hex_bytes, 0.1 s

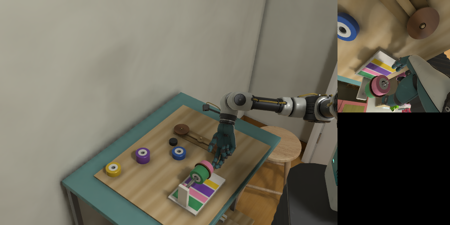R 178 921 896, -47 16 -87, 31 95 1, 75, tips 15 2 125, 24 92 126, 7 92 126, -10 40 66, -21 39 59. Base. Camera 1021, 1 62 78, 100 -2 0

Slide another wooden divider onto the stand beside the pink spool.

81482479669B76F69036C800800800800800800800800800800800800800800800800800800
